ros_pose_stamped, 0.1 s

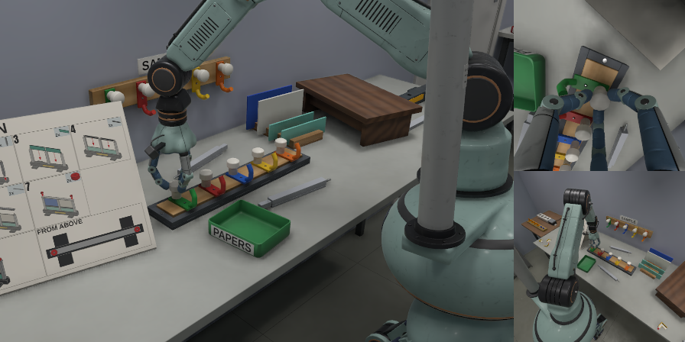R 476 261 72, -1 -1 -100, 99 -14 -1, 25, tips 0 -20 147, 19 11 146, -18 9 146. Base. Camera -362 905 662, 60 -65 -47, -72 -69 4
pose: {position: {x: 0.4763, y: 0.2614, z: 0.0721}, orientation: {x: -0.754, y: -0.657, z: 0.008, w: 0.000}}
gripper: {position: 0.0255}
thumb: {thumb_x: 0.0000, thumb_y: -0.0200, thumb_z: 0.1468}
index: {index_x: 0.0187, index_y: 0.0112, index_z: 0.1464}
middle: {middle_x: -0.0183, middle_y: 0.0089, middle_z: 0.1461}
base: {forward: 0.0000, left: 0.0000, turn_left: 0.000}

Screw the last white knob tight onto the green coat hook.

pose: {position: {x: 0.4780, y: 0.2637, z: 0.0741}, orientation: {x: -0.728, y: -0.686, z: 0.008, w: 0.000}}
gripper: {position: 0.0301}
thumb: {thumb_x: 0.0000, thumb_y: -0.0230, thumb_z: 0.1468}
index: {index_x: 0.0217, index_y: 0.0122, index_z: 0.1464}
middle: {middle_x: -0.0213, middle_y: 0.0109, middle_z: 0.1461}
